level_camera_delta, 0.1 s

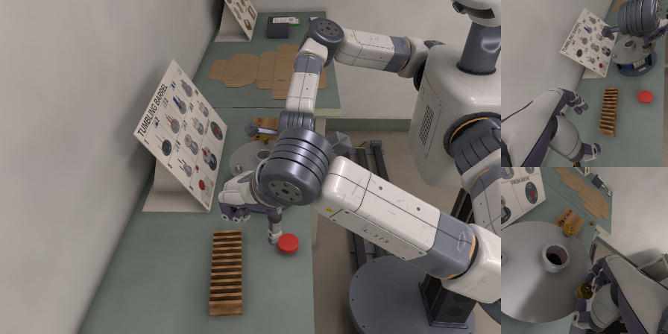R 79 655 791, 0 100 0, 20 0 98, 18, tips 17 24 107, 17 70 108, 7 43 74, -10 40 66, -22 39 59. L -13 486 441, 0 100 0, 63 0 -77, 63, tips 15 -8 124, 23 -86 126, 6 -85 126, -10 -41 66, -22 -39 59. Base. Camera 771, -3 63 77, 100 5 0

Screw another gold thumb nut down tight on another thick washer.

R499500501500498500501t501500500i500501500m500500500r500500499l500500500 L500500500500500500501t500501500i500500500m500500500r500500500l500500500
